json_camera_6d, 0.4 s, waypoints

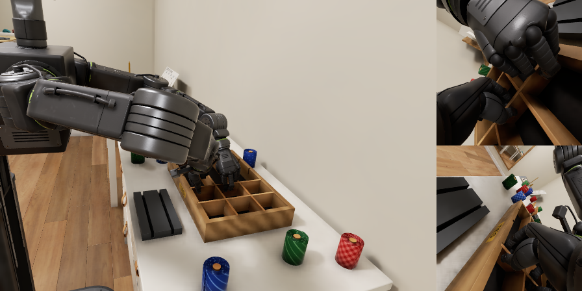R -61 129 853, 13 88 47, -35 -40 85, 0, tips 12 31 104, 20 43 105, 5 43 105, -9 35 47, -18 35 42. L 26 129 888, 13 88 46, -33 -40 86, 0, tips 13 -33 104, 20 -45 105, 5 -45 105, -8 -36 47, -18 -35 42. Base. Camera 488, 9 -93 -36
{"right": {"position": [-0.061, 0.129, 0.853], "rotation": [-0.928, 0.273, -0.255, -0.350, -0.400, 0.847], "gripper": 0.000, "thumb": [0.012, 0.031, 0.104], "index": [0.020, 0.043, 0.105], "middle": [0.005, 0.043, 0.105], "ring": [-0.009, 0.035, 0.047], "little": [-0.018, 0.035, 0.042]}, "left": {"position": [0.026, 0.129, 0.888], "rotation": [-0.937, 0.260, -0.236, -0.326, -0.399, 0.857], "gripper": 0.000, "thumb": [0.013, -0.033, 0.104], "index": [0.020, -0.045, 0.105], "middle": [0.005, -0.045, 0.105], "ring": [-0.008, -0.036, 0.047], "little": [-0.018, -0.035, 0.042]}, "base": [0.000, 0.000, 0.000]}

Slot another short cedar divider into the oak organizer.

{"right": {"position": [-0.061, 0.128, 0.852], "rotation": [-0.928, 0.272, -0.255, -0.350, -0.399, 0.847], "gripper": 0.003, "thumb": [0.012, 0.030, 0.104], "index": [0.021, 0.046, 0.106], "middle": [0.006, 0.045, 0.105], "ring": [-0.009, 0.035, 0.047], "little": [-0.018, 0.035, 0.042]}, "left": {"position": [0.027, 0.126, 0.887], "rotation": [-0.937, 0.259, -0.235, -0.326, -0.401, 0.856], "gripper": 0.003, "thumb": [0.012, -0.031, 0.104], "index": [0.019, -0.047, 0.106], "middle": [0.005, -0.047, 0.105], "ring": [-0.008, -0.036, 0.047], "little": [-0.018, -0.035, 0.042]}, "base": [0.000, 0.000, 0.000]}
